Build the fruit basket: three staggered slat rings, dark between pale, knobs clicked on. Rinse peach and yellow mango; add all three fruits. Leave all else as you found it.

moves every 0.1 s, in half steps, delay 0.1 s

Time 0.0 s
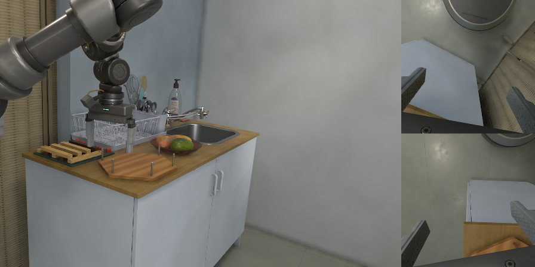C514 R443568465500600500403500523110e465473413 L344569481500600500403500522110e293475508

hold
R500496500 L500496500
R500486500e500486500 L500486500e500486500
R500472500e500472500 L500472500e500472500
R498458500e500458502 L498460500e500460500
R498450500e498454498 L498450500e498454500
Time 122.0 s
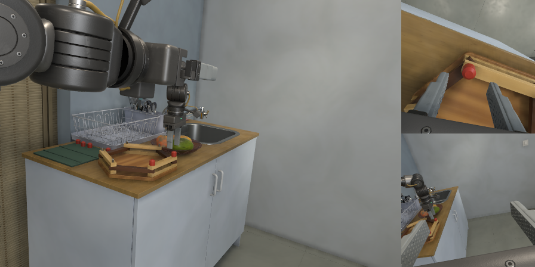C514 R494504378542508590591500458110e414487278 L479586557500600500465500406053e420495550

L385490548498504500500
L375498553498504500500
L373502551498504500500
L373500551500504500500
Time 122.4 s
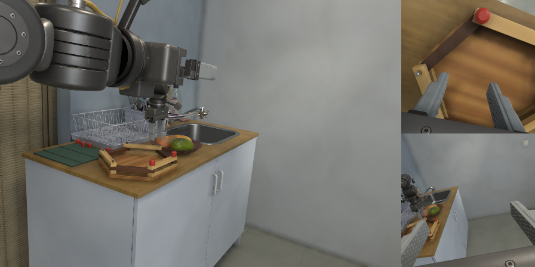C514 R494504379542509590591500458110e414487278 L456585566501600500462500408053e396493570

L373500549500504502500
L373500551500504502500
L373500551498504502500
L373500551498506500500
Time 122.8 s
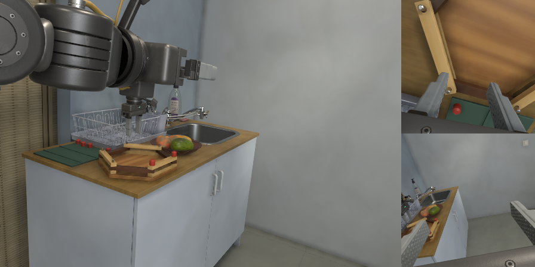C514 R494504379542509590591500458110e414487278 L431584576500600500459501409053e372492580

L373500551
L373500551500504500500
L375500551500504502500
L375502551500504502500
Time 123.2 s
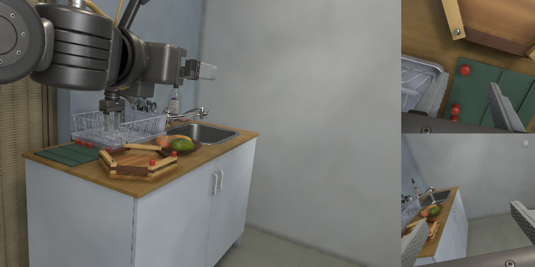C514 R494504379542509590591500458110e414487278 L406584586501600500456500410053e347492582

L381504549500504500500
L387512546500504500500e405502487
L406526537e431506486
L428544528500502500500e456508492
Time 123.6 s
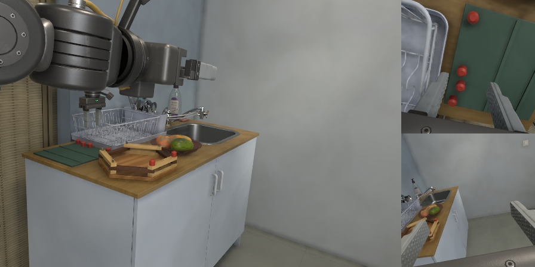C514 R494504379542509590591500458110e414487278 L383586596500600500454500411053e328492580

L453562519
L471566512
L490554505
L498534502
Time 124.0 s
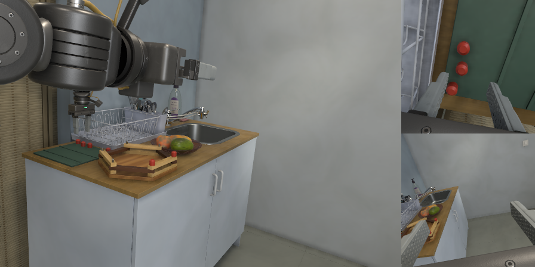C514 R494504379542509590591500458110e414487278 L374596599500600499453500412053e327493580

hold
hold
hold
L500500500
